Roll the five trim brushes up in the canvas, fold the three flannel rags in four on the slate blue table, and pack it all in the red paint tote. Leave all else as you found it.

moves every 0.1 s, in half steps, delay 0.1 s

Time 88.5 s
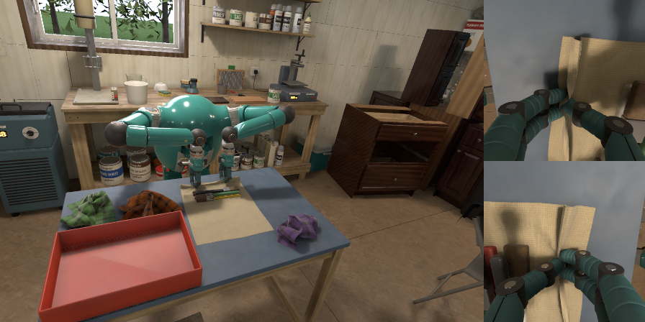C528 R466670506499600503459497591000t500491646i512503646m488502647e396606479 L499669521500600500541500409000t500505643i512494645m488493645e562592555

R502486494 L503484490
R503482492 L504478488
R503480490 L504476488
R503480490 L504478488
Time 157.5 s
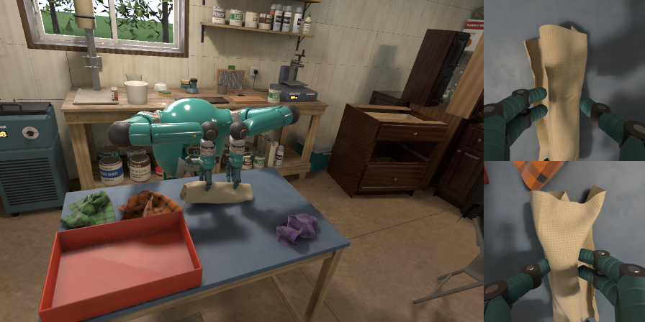C528 R480651477500600500468500595028t500476644i512521645m488522646e407598464 L509649487500600500532500405035t500525644i512473645m488474645e563586537

R510478472t500495501i500507501m500506501e505486504 L510480472t500504502i500499501m500498501
R508488481500500500500i500507501 L506488482
hold
hold
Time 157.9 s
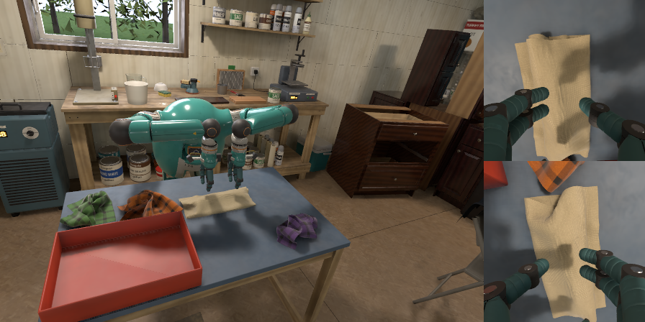C528 R482648473500600500468500595038t500472645i512527646m488527646e408596464 L510646483500600500532500405038t500528646i512473646m488473646e561586536

R500500500 L500500500
Rt500498500i500501500m500501500
Ri500501500 L509500505499498504500
R498500499i500501500m500501500 L523502510497496510500
R497498498t500498500i500503500m500503500 L539506518492494519500
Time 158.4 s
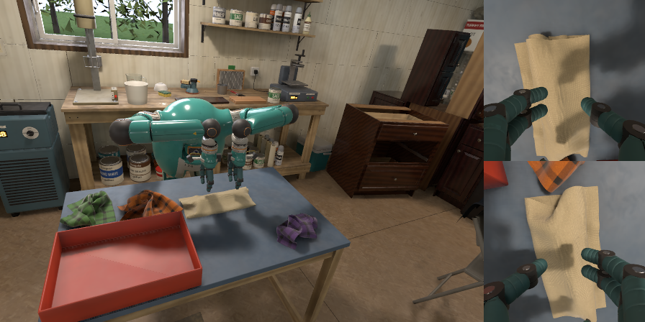C528 R482648473500600500468500595041t500470645i512528646m488528646e408596464 L511646483499600500533500405040t500529646i512472646m488472646e562586537

R494498498500498500500i500502500m500502500 L553508527489492527500
R494498498t500496500i500504500m500504500 L560508530488490531500
R495498496500498500500t500499500i500501500m500501500 L560512527488490531500t500501500i500499500m500499500
R495498496t500496500i500504500m500504500 L547512522490492525500t500503500i500498500m500498500
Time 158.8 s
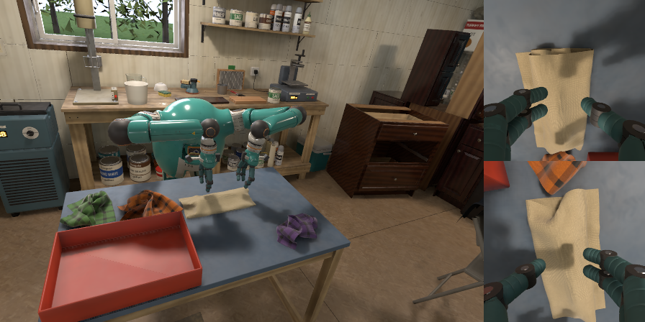C528 R481647473500600500467500594045t500468645i512531646m488531647e407596464 L520648489481598492538499408040t500529646i512472646m488472646e576591552

R494498495500498500500t500499500i500501500m500501500 L532512515494496518500t500501500i500499500m500499500
R492498497t500495500i500505500m500505500 L517508508496498512500t500504500i500496500m500496500
R494498498t500499500i500501500m500501500 L509508505497498510500t500501500i500499500m500499500
R495498496500498500500t500495500i500505500m500505500 L508506503497500508500t500506500i500494500m500494500
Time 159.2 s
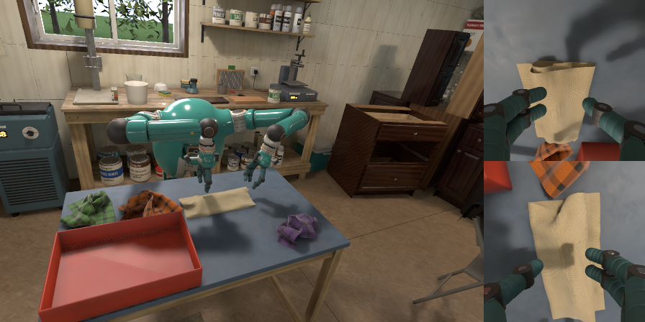C528 R479647472500600500466500594051t500465645i512533646m488533646e406596464 L527650492467593485542500409044t500531646i512470646m488470646e583596565

R495498496t500499500i500501500m500501500 L509506505497500508500t500501500i500499500m500499500
R495498496t500495500i500506500m500506500 L508508503497500508500t500507500i500493500m500493500
R494498498500498500500t500499500i500501500m500501500 L508508503498500506500t500501500i500499500m500499500
R494498498t500494500i500506500m500506500 L508508503498500506500t500508500i500492500m500492500
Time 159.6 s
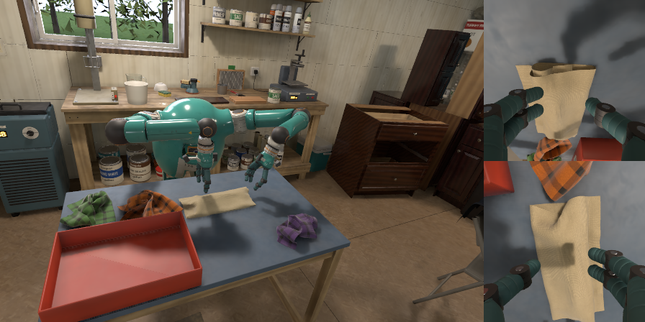C528 R478646471500600500465500594058t500462645i512537646m488537646e405596464 L529651493462591482542500409051t500535646i512467646m488467646e585598569

R494498495t500499500i500501500m500501500 L508506503497500508500t500501500i500499500m500499500
R494496495500498500500t500494500i500506500m500506500 L508508503497500508500t500508500i500492500m500492500
R495496496t500499500i500501500m500501500 L506508502498500506500t500501500i500499500m500499500
R495498496t500494500i500506500m500506500 L505508504498500506500t500508500i500492500m500492500
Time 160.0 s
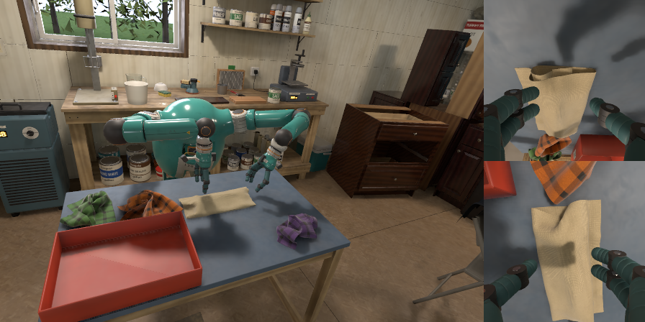C528 R477646470500600500464500593068t500457645i512542646m488542647e403596464 L531653493457588480542500409065t500542646i512460646m488460646e586600572

R495498496500498500500t500499500i500501500m500501500 L505510504497500508500t500501500i500499500m500499500
R494498498t500495500i500506500m500506500 L508510503497500508500t500508500i500491500m500491500
R494498498t500500501i500501500m500501500 L506508502497500508500t500502500i500498500m500499500
R492498497t500494500i500506500m500506500 L506508502497500508500t500508500i500491500m500492500
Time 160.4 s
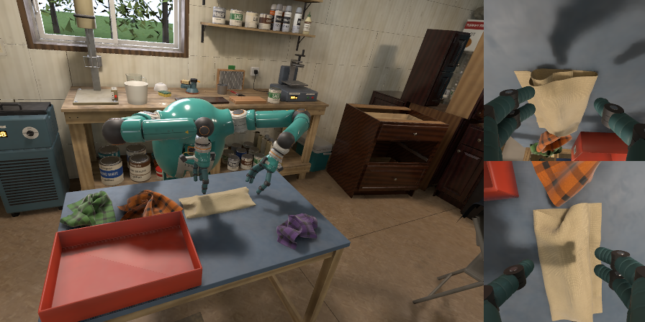C528 R476645469500600500463500593073t500454645i512545647m488545647e402596464 L531655494453586478542500409073t500546646i512456646m488456647e587601575

R494498495500498500500t500498500i500501500m500501500 L506510502497500508500t500503500i500499500m500499500
R495498496t500494500i500506500m500506500 L506510502498500506500t500508500i500492500m500491500
R495498496500498500500t500499500i500501500m500501500 L505510504498500506500t500503500i500499500m500499500
R492498497t500495500i500506500m500506500 L506508502497500508500t500507500i500492500m500492500
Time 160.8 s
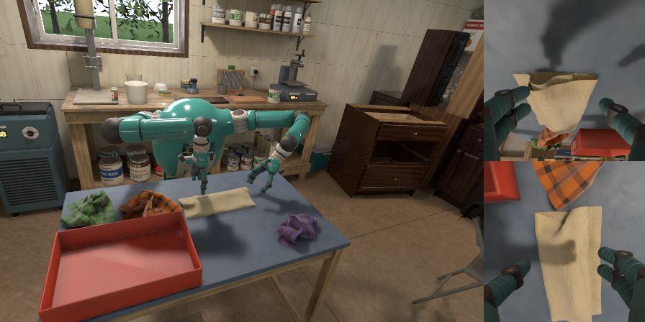C528 R475645469500600500462500592081t500450645i512549647m488549647e401596464 L533657494449582476542500409085t500552646i512450647m488450647e588602577

R492498497t500498500i500500499m500500499 L506508502497500508500t500503500i500499500m500499500
R495498496500498500500t500494500i500506500m500506500 L506508502497500508500t500506500i500492500m500492500
R495500496t500498500i500499500m500499500 L505510504497500508500t500503500i500498500m500498500
R495498496t500495500i500506500m500506500 L505510504498500506500t500506500i500492500m500492500
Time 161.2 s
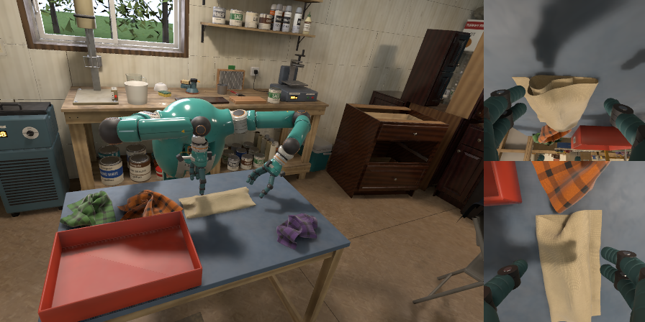C528 R473644468500600500460500592091t500445646i512553646m488553647e399596464 L534659495444578474542500409099t500559646i512443647m488443647e589604580

R495498496500498500500t500498500i500499500m500499500 L505510504498500506500t500503500i500498500m500498500e501500508
R495498496t500495500i500506500m500506500 L506508502497500508500t500506500i500492500m500492500e501500508
R492498497t500498500i500501500m500501500 L506508502497500508500i500497500m500497500e501502506
R492498497500498500500t500495500i500507500m500507500 L506510502497500508500t500506499i500492499m500492499
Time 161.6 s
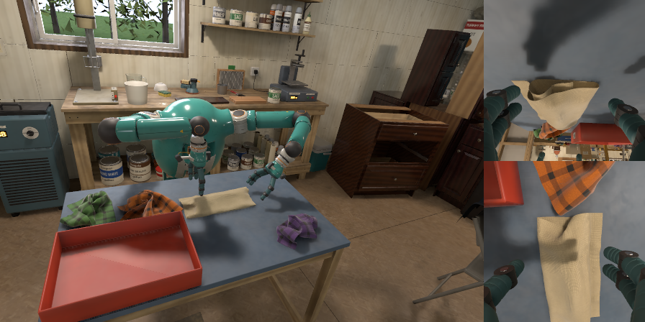C528 R472644467500600500460500591098t500441646i512556647m488556647e398596464 L535661495440575472542500409111t500565646i512437647m488437647e589605582

R495498496t500498500i500501500m500501500 L506510502497500508500i500498500m500497500
R497498498t500496500i500505500m500505500 L505508504498500506500t500505500i500494500m500494500
R497498498t500498500 L503506502498500503500t500503500
Lm500498500
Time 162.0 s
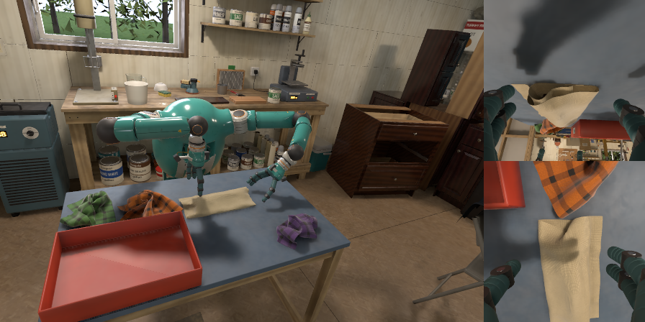C528 R471644466500600500459500591105t500438646i512560647m488560647e397596464 L536662496437572471542500409121t500570645i512432647m488432647e589605583

hold
Ri500501500
hold
Rt500501500i500499500 Lt500499500
R499502502i500499500m500499500 Lt500496501i500502501m500501501
R499502504m500500499 L496498502501500498500t500493502i500504501m500504501
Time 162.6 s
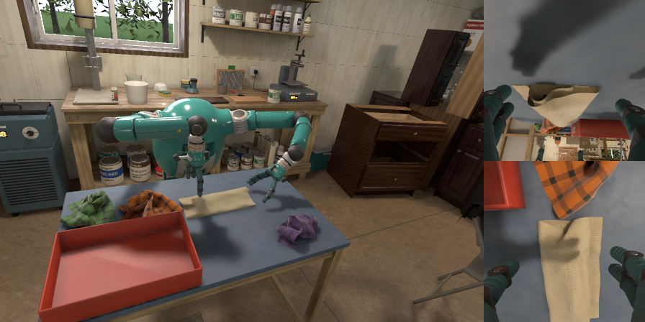C528 R471644466500600500459500591108t500437646i512562647m488562647e397596464 L536663496436571470542500409124t500570646i512429647m488430647e589606584

R499504504498498499500t500502500i500499500m500499500 L490494503503500492500t500499500i500500499m500500499
R499504507496498499500t500506501i500496501m500497501 L485492503505500491500t500498500i500502500m500502500
R498506509496500499500t500504500i500495500m500495500 L483490505506502489500t500499499i500502499m500501499
R498506509t500503500 L485490506504500488500t500498499i500504499m500504499
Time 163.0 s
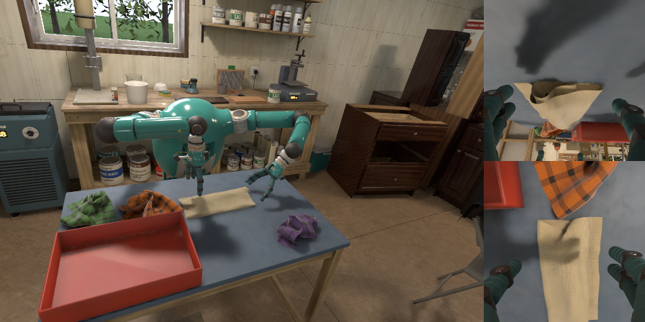C528 R471645468501600498458503591101t500441646i512559647m488559647e397596464 L533661497440576473542500409117t500566646i512432647m488432647e589604582

R499506507497500498500t500502499i500497499m500496499 L483490505504500488500t500498499i500504499
R499506507i500496500m500496500 L483492505506500489500t500497500i500505500m500504500
R498506509496500499500t500502500i500496500m500495500 L483492505506500489500t500497500i500506500m500505500
R500506510496500499500t500503500i500495500m500495500 L483490505504500488500t500497500i500506500m500506500
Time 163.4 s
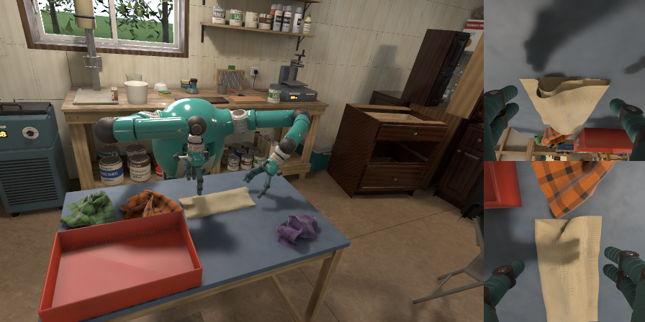C528 R470646469502600496458505591095t500443645i512555647m488555646e396597464 L530660498446581475542500409110t500564646i512438646m488437646e589603581

R500506510497500498500t500504500i500495500m500495500 L485490503504500488500t500494500i500506500m500505500
R499506507497500498500t500504500i500495500m500496500 L483490505504500488500t500497500i500505500m500505500
R499506507t500503500i500495500m500495500 L483492505506500489500t500492500i500506500m500506500
R500506510497500500500t500504500i500496500m500496500e500490503 L483490505506500489500t500498500i500505500m500506500
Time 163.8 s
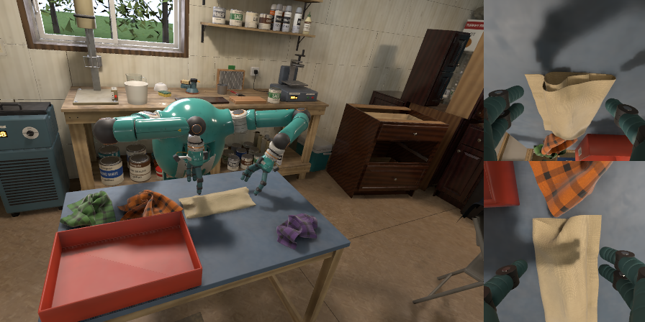C528 R470647471503600493458508591084t500447645i512548647m488548646e395597464 L527658499454587479542500409096t500558646i512445646m488444646e587600577

R500506510496500499500i500495500m500495500e499494502 L483490505504500488500t500492500i500506500m500506500
R498506509497500498500t500505500i500496500m500496500e499498502 L483490505504500488500t500498500m500506500
R498506509497500498500i500495500m500495500 L485492503506500489500t500492499i500505500m500506500
R499506507t500505500i500496500m500496500 L483492505506500489500t500501500m500503500
